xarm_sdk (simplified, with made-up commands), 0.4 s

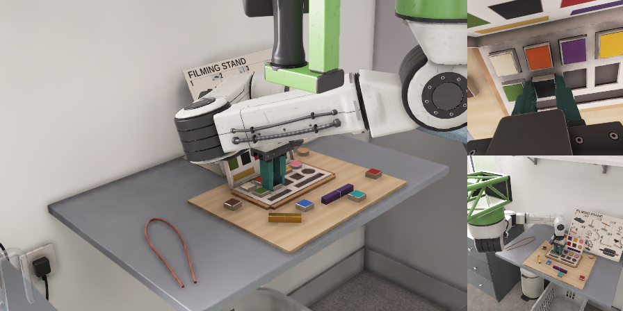R 787 -98 35, 0 0 -100, 4 -100 0, 28. Base. Camera -84 725 609, 72 -58 -39, -65 -76 -5
arm.set_servo_cartesian([786.7, -97.6, 35.0, -179.8, 0.0, 2.4])
arm.set_gripper_position(257)
base.move(0.0, 0.0, 0.0)

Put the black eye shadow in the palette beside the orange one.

arm.set_servo_cartesian([786.7, -97.6, 32.2, -180.3, 0.2, 2.4])
arm.set_gripper_position(213)
base.move(-0.1, 0.0, 0.0)
